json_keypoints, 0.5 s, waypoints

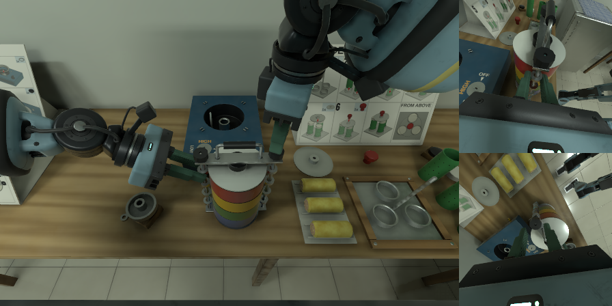R 434 -86 1065, 1 0 -100, -92 39 -1, 34. L 430 61 972, 1 -86 -51, -100 -1 -1, 21. Base. Head 0 50. Camera 184 0 1322, 64 0 -77, 0 -100 0
{"right": {"points": [433.0, -85.1, 1184.9, 458.4, -96.1, 1065.1, 408.9, -75.4, 1064.7]}, "left": {"points": [428.8, 163.6, 1033.3, 409.6, 60.5, 971.4, 450.6, 60.8, 971.7]}, "base": [0.0, 0.0, 0.000], "head": [0.001, 0.874]}

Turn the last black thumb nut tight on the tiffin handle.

{"right": {"points": [432.9, -85.2, 1155.0, 442.8, -89.6, 1035.1, 424.3, -82.1, 1034.9]}, "left": {"points": [428.7, 163.4, 1033.6, 419.9, 60.5, 971.5, 440.3, 60.7, 971.8]}, "head": [0.002, 0.874]}
